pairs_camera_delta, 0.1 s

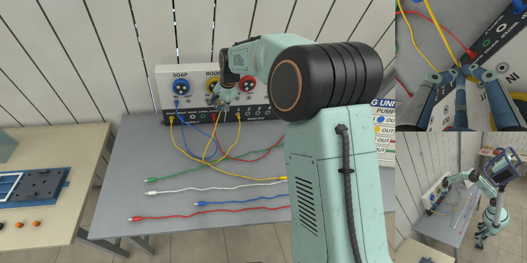R 105 -105 775, -2 47 88, -26 -85 45, 0, tips 0 -7 147, 11 3 147, -5 2 147. Base. Head -6 49. Camera 676, 0 -66 -75

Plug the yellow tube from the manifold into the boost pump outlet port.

position x=-1 y=-5 z=+3 rotation rx=+0.8 ry=+0.1 rz=+0.3 grip=+5 thumb thumb_x=+0 thumb_y=+14 thumb_z=-8 index index_x=-19 index_y=-7 index_z=-11 middle middle_x=+18 middle_y=-10 middle_z=-13
